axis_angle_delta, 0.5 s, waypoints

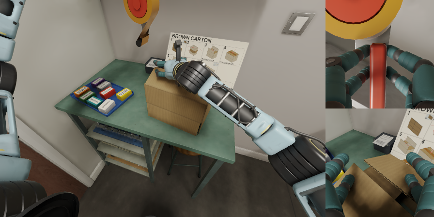R 619 164 247, 78 54 -32, 57 -82 0, 80, tips 18 -51 133, 19 45 133, -19 48 133, -19 -49 132. L 641 325 509, 90 -31 -31, 17 89 -42, 15, tips 18 13 131, 19 -17 131, -19 -17 131, -19 13 131. Base. Head 18 46. Camera 131 28 513, 66 22 -72, 31 -95 0

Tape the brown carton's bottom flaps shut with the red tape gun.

right position: -0.4 -0.2 -2.9; rotation: 0.54 -0.81 -0.23 11.8; gripper: 6.8; thumb: 0.0 0.4 -0.1; index: 0.0 0.1 -0.1; middle: 0.0 -0.1 -0.2; ring: 0.0 0.1 -0.1
left position: 0.0 0.0 0.1; rotation: -0.99 0.13 0.01 0.4; gripper: 0.0; thumb: 0.0 -2.9 -1.7; index: 0.0 4.6 -3.7; middle: 0.0 4.6 -3.5; ring: 0.0 -4.2 -3.3
base: 0.0 0.0 0.0
